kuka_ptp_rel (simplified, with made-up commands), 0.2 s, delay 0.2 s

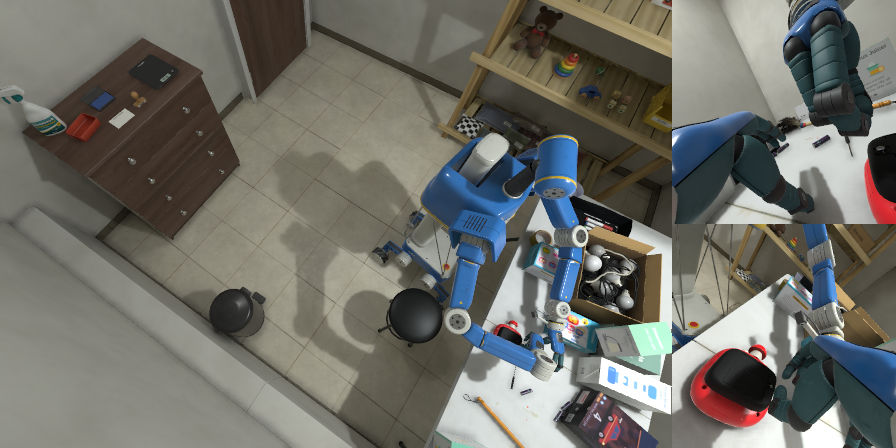R joints 32 60 -22 87 102 -89 -73, 524 -305 75, 0 1 -100, -7 100 1, 5, tips 17 33 107, 18 61 108, 6 43 74. L joints 66 5 -76 58 -10 -11 99, 626 -288 50, 20 -62 -76, -66 49 -57, 85, tips 15 3 124, 21 -97 125, 4 -97 125. Torso joints 506. Base. Camera -11 -936 1531, -26 28 -92, 70 71 2

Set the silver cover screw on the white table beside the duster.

R: PTP_REL {A1 -0.06, A2 -0.07, A3 -0.05, A4 -0.01, A5 -0.08, A6 0.07, A7 -0.03}
R: GRIP(4.6)
